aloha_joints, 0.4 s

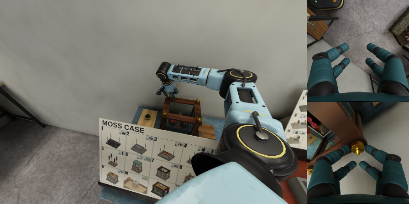R joints 80 70 -89 89 64 -85 16, 499 -500 209, 7 -38 -92, 100 9 3, 29, tips 19 -23 130, 19 22 131, -19 11 127, -19 -11 127. L joints 123 76 -121 103 -82 89 109, 444 393 297, 1 0 -100, 10 100 0, 36, tips 19 26 131, 19 -26 131, -19 -26 131, -19 26 131. Torso joints 792. Base. Head -39 44. Camera 117 -52 696, 56 -45 -70, -62 -78 0
[2.152, 1.330, -2.114, 1.804, -1.439, 1.556, 1.910, 0.32, 0.019, 0.026, 0.131, 0.019, -0.026, 0.131, -0.019, -0.026, 0.131, -0.019, 0.026, 0.131, 1.400, 1.226, -1.559, 1.546, 1.118, -1.489, 0.285, 0.26, 0.019, -0.023, 0.130, 0.019, 0.022, 0.131, -0.019, 0.011, 0.127, -0.019, -0.011, 0.127, 0.792, 0.000, 0.000, 0.000, -0.675, 0.769]

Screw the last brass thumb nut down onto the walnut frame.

[2.148, 1.329, -2.117, 1.804, -1.442, 1.550, 1.910, 0.32, 0.019, 0.026, 0.131, 0.019, -0.026, 0.131, -0.019, -0.026, 0.131, -0.019, 0.025, 0.131, 1.399, 1.416, -1.590, 1.692, 1.199, -1.117, -0.718, 0.26, 0.019, -0.022, 0.131, 0.019, 0.023, 0.131, -0.019, 0.022, 0.131, -0.019, -0.022, 0.131, 0.794, 0.000, 0.000, 0.000, -0.674, 0.769]
